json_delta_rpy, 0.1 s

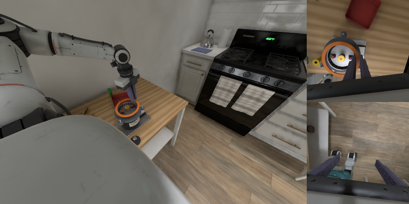R 312 -202 355, 0 0 -100, 0 -100 0, 128. L 377 470 173, 11 4 -99, 96 27 12, 12. Base. Head 45 42. Camera 129 59 563, 53 52 -67, 71 -71 0

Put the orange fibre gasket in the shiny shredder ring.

{"left": {"position": {"x": -0.4, "y": 1.0, "z": -0.4}, "rotation": {"roll": 0.0, "pitch": 0.3, "yaw": 0.0}, "grip": 0.00}}
